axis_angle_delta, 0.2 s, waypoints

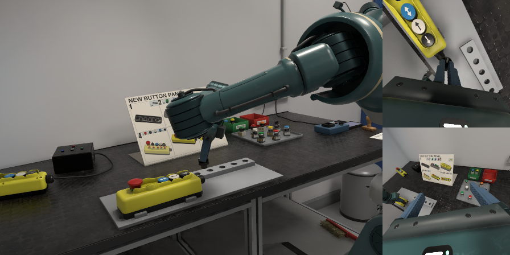R 428 -274 435, 82 35 -44, 39 -92 -1, 110. L 457 253 120, 21 15 -97, 58 -82 0, 8. Base. Camera -307 857 459, 78 -58 -24, -60 -79 -7

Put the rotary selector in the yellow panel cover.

left position: 0.6 4.0 1.8; rotation: -0.04 0.03 -1.00 9.5; gripper: 0.0
base: 0.0 0.0 0.0
